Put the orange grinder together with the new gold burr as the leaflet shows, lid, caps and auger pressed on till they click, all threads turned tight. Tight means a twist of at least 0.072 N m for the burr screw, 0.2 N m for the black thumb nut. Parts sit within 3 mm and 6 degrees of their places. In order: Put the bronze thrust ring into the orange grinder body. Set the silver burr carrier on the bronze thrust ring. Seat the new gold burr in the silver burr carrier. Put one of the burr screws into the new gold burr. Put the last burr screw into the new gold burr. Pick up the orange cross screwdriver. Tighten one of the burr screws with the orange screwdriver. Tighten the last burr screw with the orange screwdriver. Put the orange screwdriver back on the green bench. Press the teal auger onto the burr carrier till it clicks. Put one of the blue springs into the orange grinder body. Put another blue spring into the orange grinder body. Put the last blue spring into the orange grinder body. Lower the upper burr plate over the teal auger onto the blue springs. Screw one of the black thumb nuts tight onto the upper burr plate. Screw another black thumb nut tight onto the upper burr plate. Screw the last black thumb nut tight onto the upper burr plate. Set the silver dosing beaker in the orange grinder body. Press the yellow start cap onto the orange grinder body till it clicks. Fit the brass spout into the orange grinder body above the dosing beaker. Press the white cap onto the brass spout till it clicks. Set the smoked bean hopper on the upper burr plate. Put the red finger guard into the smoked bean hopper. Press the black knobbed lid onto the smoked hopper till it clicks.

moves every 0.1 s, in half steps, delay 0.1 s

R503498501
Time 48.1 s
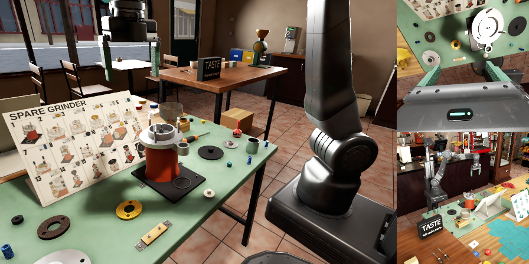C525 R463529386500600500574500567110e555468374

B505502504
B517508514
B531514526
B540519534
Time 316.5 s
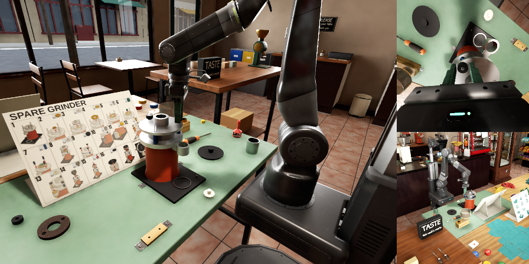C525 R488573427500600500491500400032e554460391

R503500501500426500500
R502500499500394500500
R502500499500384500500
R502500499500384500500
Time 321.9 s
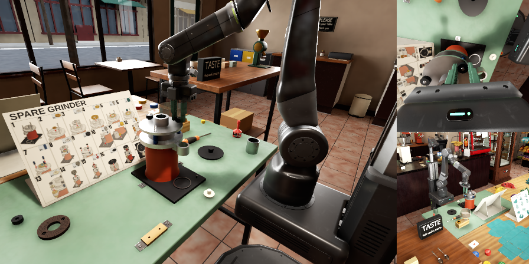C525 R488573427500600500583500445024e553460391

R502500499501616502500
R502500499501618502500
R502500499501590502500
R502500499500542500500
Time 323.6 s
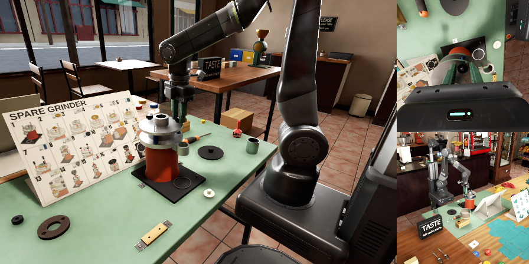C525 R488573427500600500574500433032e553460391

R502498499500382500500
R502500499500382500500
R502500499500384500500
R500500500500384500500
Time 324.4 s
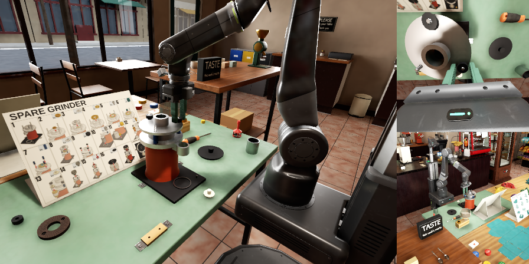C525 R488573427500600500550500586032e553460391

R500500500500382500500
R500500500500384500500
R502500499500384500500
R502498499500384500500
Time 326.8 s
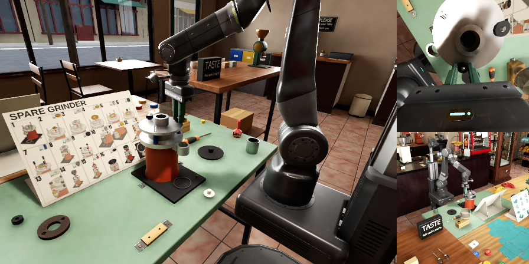C525 R488573427500600500450500587025e553460391

R502498499500616500500
R502498499500616500500
R502498499500616500500
R502498499500618500500
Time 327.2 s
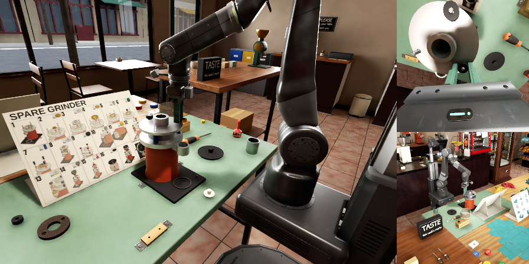C525 R488573427500600500536500593025e553460391

R502498499500618500500
R502498499500616500500
R502498499500616500500
R502498499500616500500
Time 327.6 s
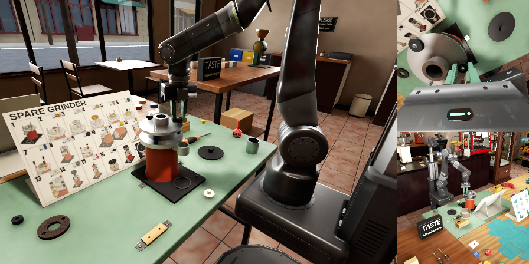C525 R488573427500600500595500530025e553460391

R502498499500618500500
R502498499500618500500
R502500499500618500500
R503500501500618500500
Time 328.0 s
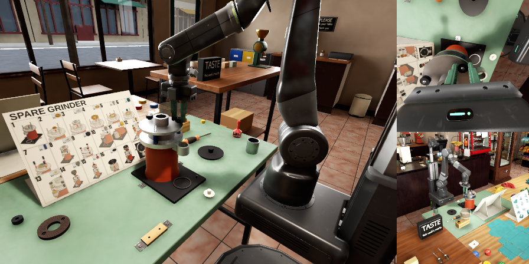C525 R488573427500600500584500446025e553460391

R503500501500620500500
R502500499500622500500
R502500499500612500500
R502500499500570500500
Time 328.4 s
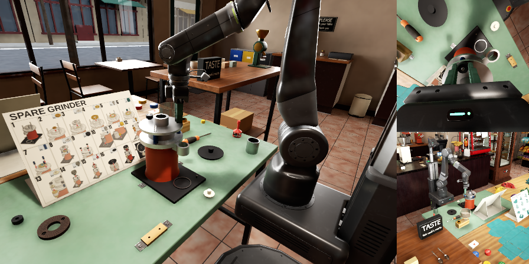C525 R488573427500600500512500401026e553460391

R502500499501528502500
hold
R502500499500502500500
R502500499500502500510
R502500499500502500507
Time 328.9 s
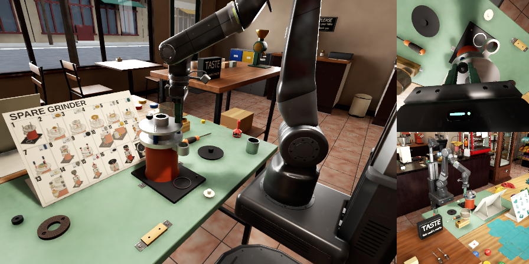C525 R488573427500600500491500400025e553460391

hold
hold
R500498500500492500500
R501498502500456500500
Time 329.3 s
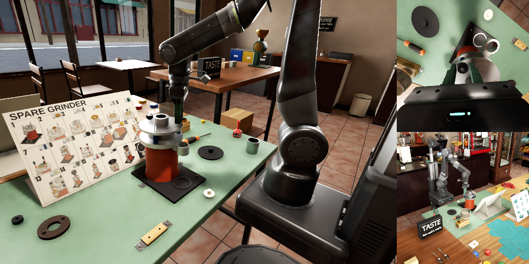C525 R488573427500600500491500400032e553460391

R503498501500418500500
R502500499500400500500
R502500499500404500500
R500500500500442500500
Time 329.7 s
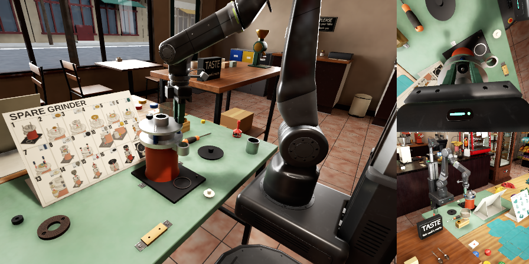C525 R488573427500600500550500413032e553460391

R500498500500480500500
hold
hold
R502500499500502500468
hold
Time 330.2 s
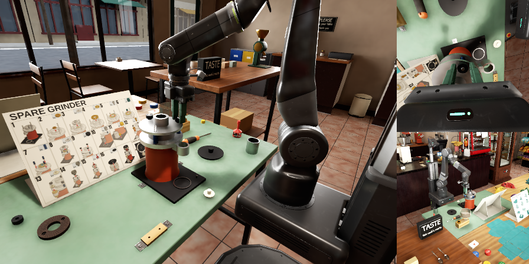C525 R488573427500600500564500423032e553460391

hold
hold
R502498499500506500500
R502498499500536500500
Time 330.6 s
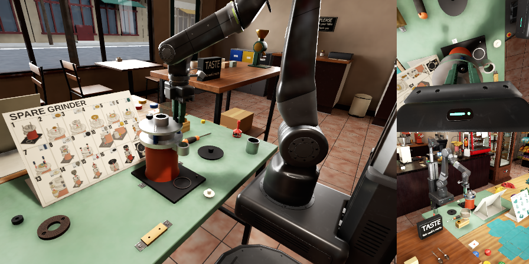C525 R488573427500600500563500423024e553460391

R502498499500568500500
R502498499500584500500
R503498501500582500500
R502498499500550500500
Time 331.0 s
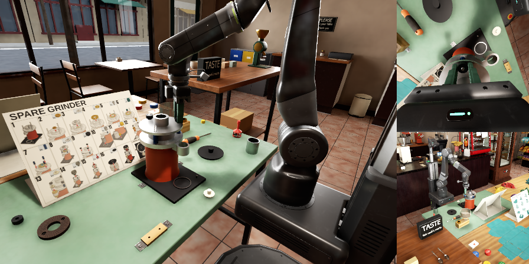C525 R488573427500600500527500404025e553460391

R502498499500520500500
hold
hold
R502498499500518500500
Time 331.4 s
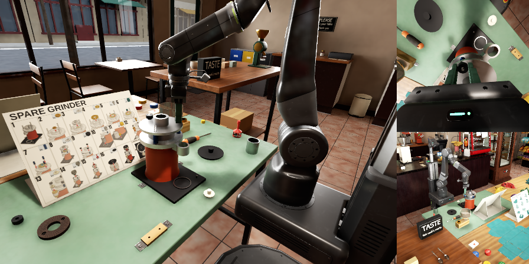C525 R488573427500600500506500400025e553460391

R502498499500532500500
R502500499500524500500
hold
hold
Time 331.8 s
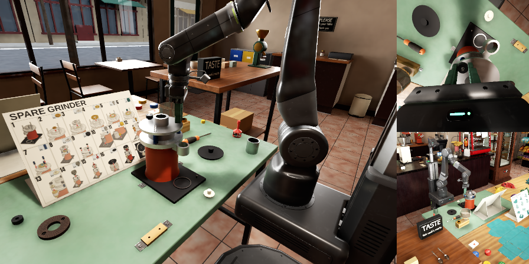C525 R488573427500600500492500400025e553460391

R502500499500502500521
hold
hold
hold
hold
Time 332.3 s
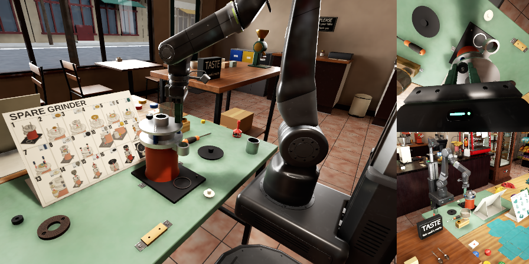C525 R488573427500600500491500400033e553460391

hold
R501496502
R501480502
R499462498501498502500
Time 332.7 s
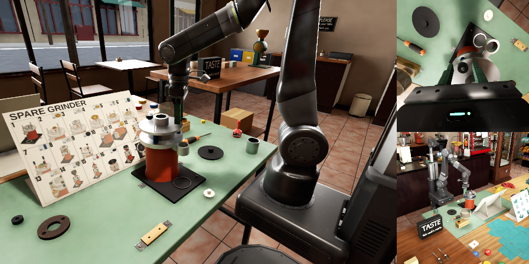C525 R488573427501600500490500400046e553460391

R488446490500488500500
R471440481499478498500
R441458462499462498500
R417486444499450498500
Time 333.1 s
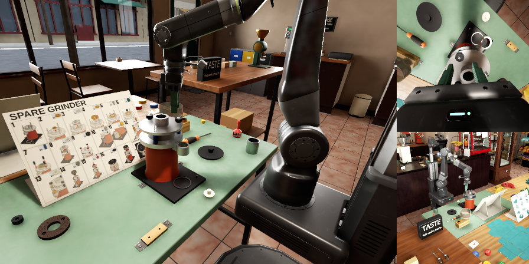C525 R483561424500600500503500400046e557459389

R403508436501442497500
R404520438501436497500
R407528439499432498500
R407534439499428498500
